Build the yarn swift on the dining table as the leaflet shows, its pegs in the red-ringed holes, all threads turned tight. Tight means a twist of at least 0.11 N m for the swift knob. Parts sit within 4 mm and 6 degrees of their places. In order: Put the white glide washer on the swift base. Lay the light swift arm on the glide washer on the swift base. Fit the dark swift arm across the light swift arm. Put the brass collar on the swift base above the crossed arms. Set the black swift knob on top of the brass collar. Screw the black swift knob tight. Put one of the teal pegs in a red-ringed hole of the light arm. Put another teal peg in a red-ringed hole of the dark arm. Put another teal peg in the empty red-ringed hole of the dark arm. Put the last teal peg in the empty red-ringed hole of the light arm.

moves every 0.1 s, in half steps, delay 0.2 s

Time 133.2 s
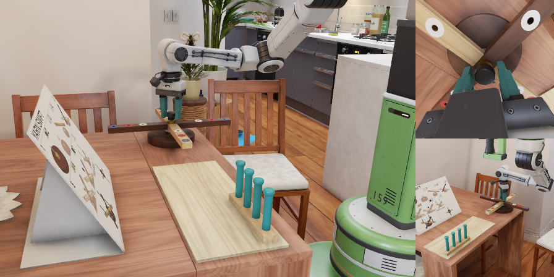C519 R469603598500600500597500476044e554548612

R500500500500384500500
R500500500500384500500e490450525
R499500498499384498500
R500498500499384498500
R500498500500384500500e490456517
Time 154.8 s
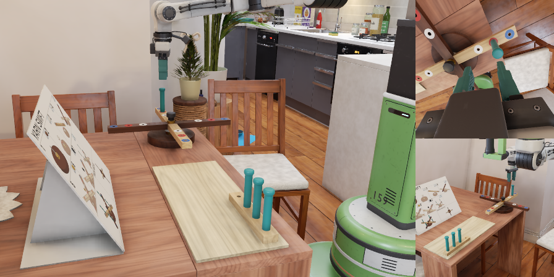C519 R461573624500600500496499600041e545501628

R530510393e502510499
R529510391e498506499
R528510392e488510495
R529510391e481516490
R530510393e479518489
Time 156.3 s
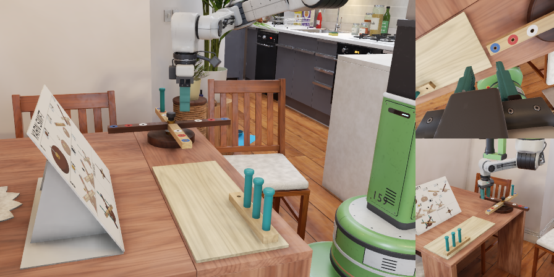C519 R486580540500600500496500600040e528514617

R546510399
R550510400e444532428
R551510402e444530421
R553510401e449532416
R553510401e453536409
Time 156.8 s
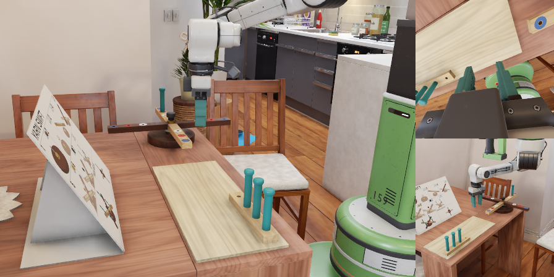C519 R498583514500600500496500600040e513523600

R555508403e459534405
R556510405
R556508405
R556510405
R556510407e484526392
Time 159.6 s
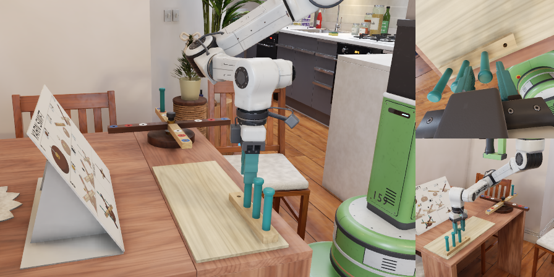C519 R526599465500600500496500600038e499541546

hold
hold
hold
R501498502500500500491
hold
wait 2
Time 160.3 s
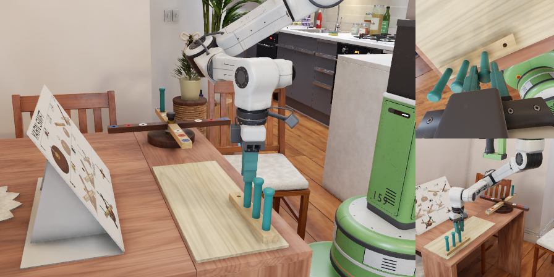C519 R526599465500600500496500600023e499541546

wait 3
R502474499e491486496
R499450502e485476498
R483432521e482466519
R467434542e484462548
R449454567e492464579
R439480582e503472600
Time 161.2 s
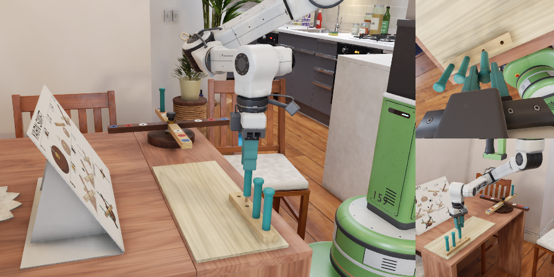C519 R525591466500600500496500600023e497537547

R433492590e514474610
R431494590e521472606
R431496592e527470603
R431496590e531470595
R431494590e533466588
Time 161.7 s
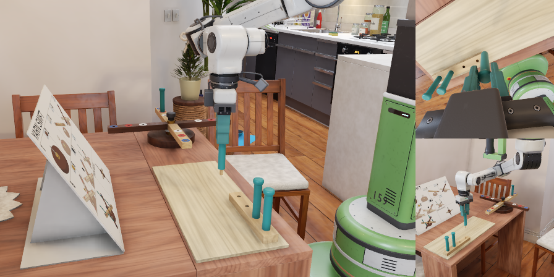C519 R509584487500600500496500600023e499529572

R431494590
R431494590
R431494590
R431494590e538472560
R431494590e534468551
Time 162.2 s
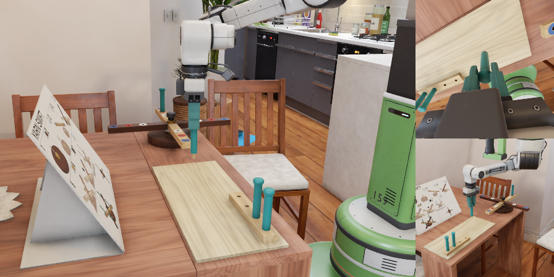C519 R491583511500600500495500600023e508521595

R433494590e532470545
R433494590e529472538
R431494590
R431494590
R431494590
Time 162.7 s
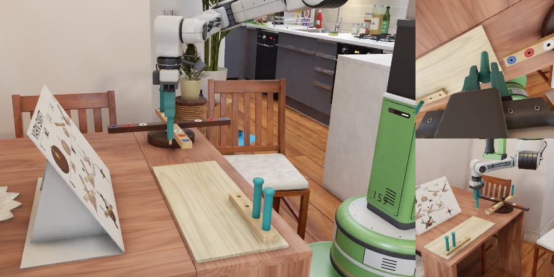C519 R473582534500600500496500600023e517514608

R433494590e512480515
R431494590e504478509
R431494590
R433494590
R433494590
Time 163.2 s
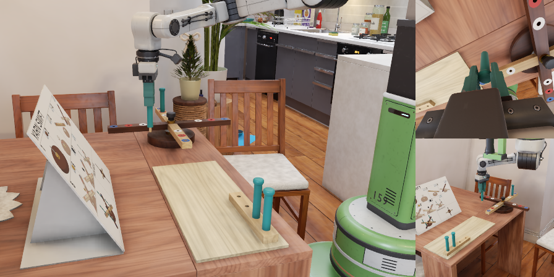C519 R455580558500600500496500600023e521509612

R432494588e482486488
R437498583
R454510562
R474522534
R489520513
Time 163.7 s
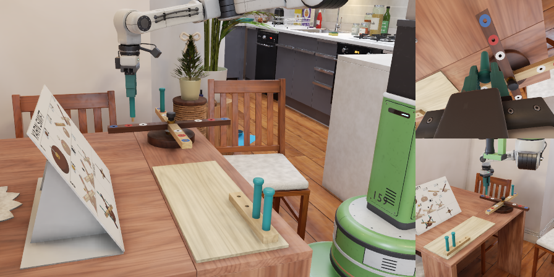C519 R437579582501600500496500600023e517507610

hold
hold
hold
R500506500
R500514500
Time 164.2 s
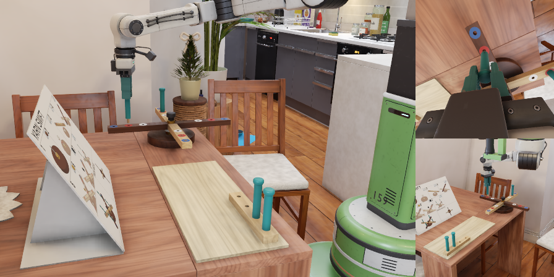C519 R434583586500600500496500600023e516509608

R498518499501500498500
R495516497502500493500
R493516498504500491500
R493516498504500491500
R496518499
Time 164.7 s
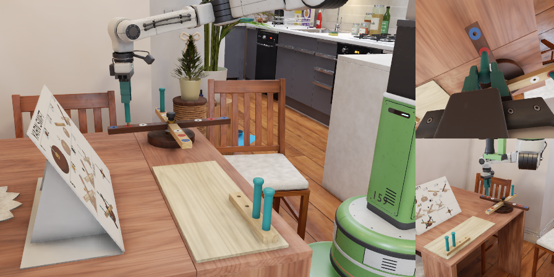C519 R433586586503600501496499600023e514510606

R500520500
R502520499
R502520499
R502514499499498498500
Re495496495
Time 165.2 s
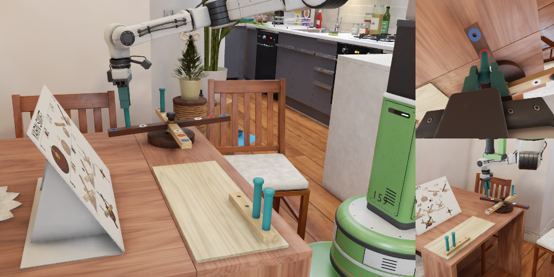C519 R432591586506600502496498600023e511513602

R502506499500500500500
hold
hold
R504496499499500502500
R506488500498500507500
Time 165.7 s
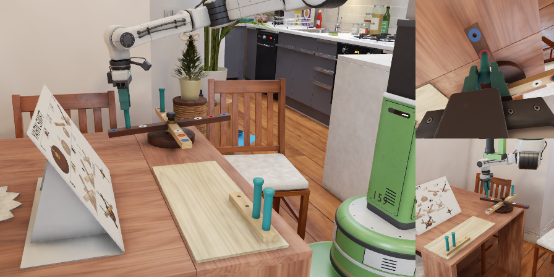C519 R432592586507600502495498600023e510512601

R507484502496500509500
R507484504496500509520
R504488501
R502494499499500502500
R500498500
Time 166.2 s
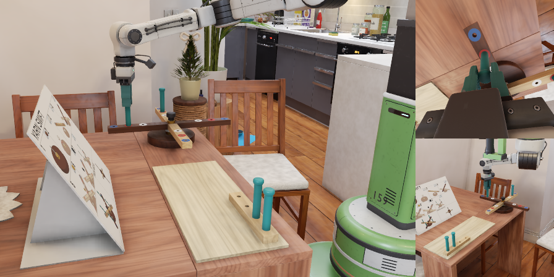C519 R434589586500600500495500600023e515512606

hold
hold
hold
hold
hold
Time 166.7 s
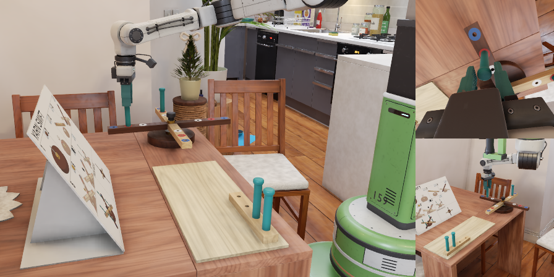C519 R434589586500600500495500600037e515512607

hold
R500474500
R501448498
R511424485e506456517
R526420466500500500497e512452522
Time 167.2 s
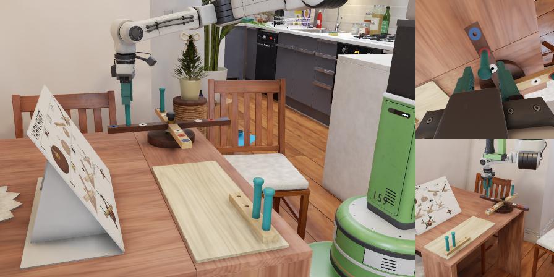C519 R434585586500600500495500600043e515511607

R544446439e516468521
R560482420
R567506408
R569510408
R566512406e502510499
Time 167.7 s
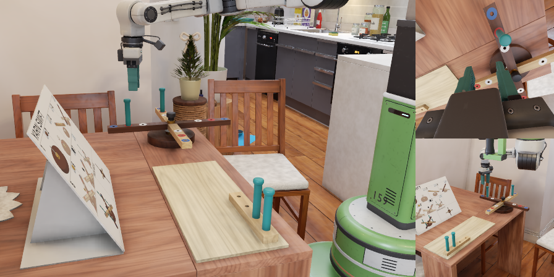C519 R444573572499600500495500600040e519503612

R566512406e497510495
R566512406e488514487
R569512408e485520483
R567512408e480518478
R567512408
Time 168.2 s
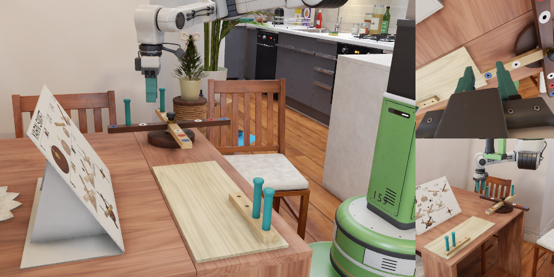C519 R461576548499600500495500600040e519507612

R566510406
R567512408
R567512408e465526453
R567512408e461524446
R567510408e459524438
